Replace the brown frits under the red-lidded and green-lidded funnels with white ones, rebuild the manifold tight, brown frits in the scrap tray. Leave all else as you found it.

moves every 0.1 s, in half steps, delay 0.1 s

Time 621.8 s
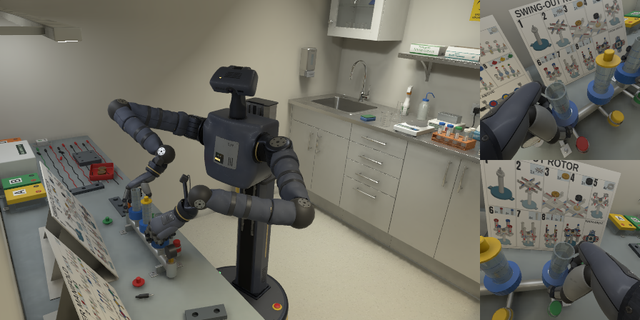C522 R414672548504591459400500491033t516515624i516580625m507545564r490541557l478541551e381602624 L443672504488591539594499533032t516486624i515421625m506456565r490459558l479460553e551645504

R510500500502590501500e573476402 L492500501499590502500
R510500497500594500500e574480413 L490500503499594502500m500500499r499499499l500499499
R510500497500586500500e559500432 L492498504500588500500
R507500498500564500500e543502455 L493500505500566500500
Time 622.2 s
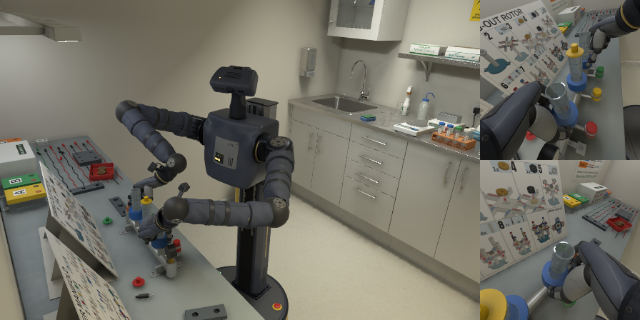C522 R415672548477591466417500555033t516514624i516580625m507545563r490543556l478542551e395598603 L442672504514591539594500467033t515486624i515421625m506455563r490458556l478459551e532645504

R504500501500540500500t500510499i500490499e531492474 L498500503498540499500t500490499i501511499
Rt500501500i500499500 L500498503497518500500t500499500i500501500
R500500503500490500500t500499500i500502500 L503498500500492500500t500501500i500498500e514496496
R498500503501462498500t500498500i500503500 L506500499500462500500t500502500i500498500
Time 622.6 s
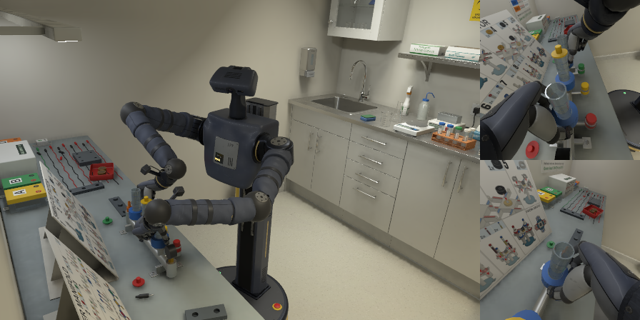C522 R415672548470591473433500574035t516513625i516581625m507545563r490543556l478542551e402598597 L442672505523591534583500444035t515487624i514420625m506455563r490458556l478458551e518642506

R495498506500436500500t499497500i500504500 L510500497498436499500t500503500i500497500
R492498507500412500500t499494500i500505500m500499502r500499502l500499501e457468568 L512500497498412499500t500506500i500495500m500500503r500500502l500501501
R491498505500400500500t499495500i500503500m500499506r500500504l500498504e447470586 L511498499500400500500t500505500i500495500m500500506r500501504l500500503
R489498504500406500500t499498500m500498507r500499503l501497504 L510498503500406503500i500497500m500502507l500501503
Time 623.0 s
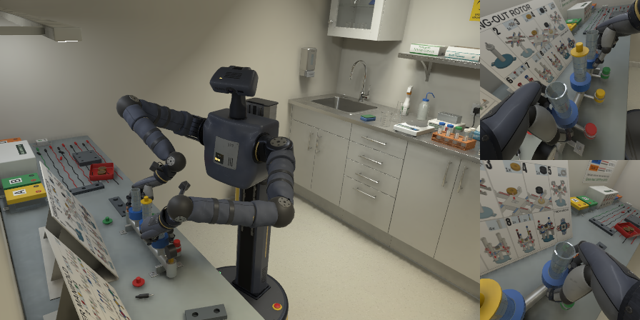C522 R414672548488591462405500530042t516508625i516586625m507544564r490542557l478541551e396593605 L443673504504591540600499494042t515492624i515415625m506455565r490458557l478459551e536644504

R490500503500414500500m500500506r500498506l501499505 L508498506499414502500m500501507r500501506l501502505
R490500500500418500500m500500505 L508502506500416500500i500501500m500500505l501501503e552498505
R491500498500418500500i499500500r500499505l500500503 L505500507502416501500t500499500r500500505l500500503e524524509
R491500495500416500500m500500502r500500502 L505502507500416500500t500499500r500500502l500500502e492558514
